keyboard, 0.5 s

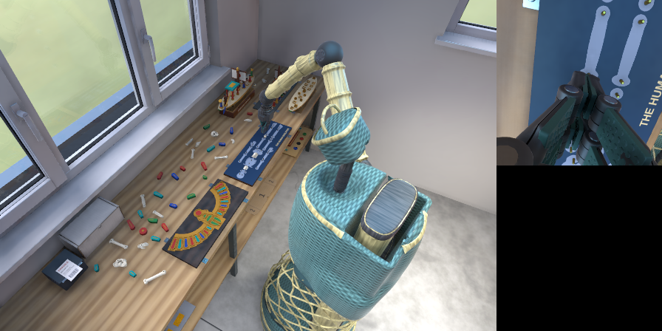R 114 1286 1496, -1 100 1, 83 1 -55, 0. Base. Camera 1348, 1 73 68, 100 -1 0

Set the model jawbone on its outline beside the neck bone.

> a88 r14 s19 e20 z60 B 0 0 -0.1
